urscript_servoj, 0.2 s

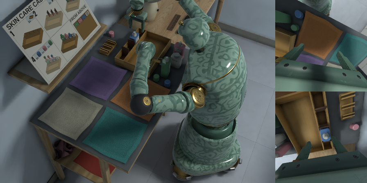R joints 133 41 -92 94 -116 125 -70, 569 -211 168, 1 1 -100, 99 -17 0, 68. L joints 148 45 -93 126 163 -115 119, 406 162 187, 0 0 -100, 0 100 0, 110. Torso joints 123. Base. Camera 120 1198 1481, 18 -58 -79, -95 -31 1
servoj([2.3234, 0.7180, -1.6130, 1.6449, -2.0273, 2.1845, -1.2196]) # right
rq_move(98) # right
servoj([2.5781, 0.7861, -1.6213, 2.2011, 2.8410, -1.9984, 2.0844]) # left
rq_move(0) # left
set_torso([0.123])
set_base([0.000, 0.000, 0.0000])

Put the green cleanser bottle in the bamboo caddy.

servoj([2.3218, 0.7221, -1.5602, 1.7802, -2.0010, 2.1947, -1.1022]) # right
set_base([0.000, 0.000, 0.0002])
